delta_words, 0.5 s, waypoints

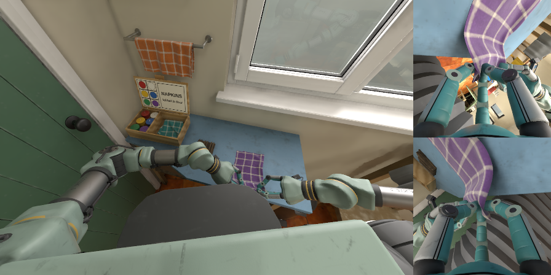R 217 567 179, -70 68 23, 0 33 -95, 1, tips 0 -9 145, 8 5 145, -7 3 145. L 136 569 201, 71 68 -17, 50 -32 80, 0, tips 0 6 147, 8 -7 149, -6 -2 147. Base. Head -6 52. Camera 623, 0 79 62, 100 0 0

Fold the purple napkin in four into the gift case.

R right 11 up 89 away 59 tipnear 3 ccw 2 tipright 9 open 2t500514492i482490488m516491489 L right 14 up 90 away 59 tipaway 3 cw 2 tipleft 10 open 19t500481489i474517481m522511484 B500500500
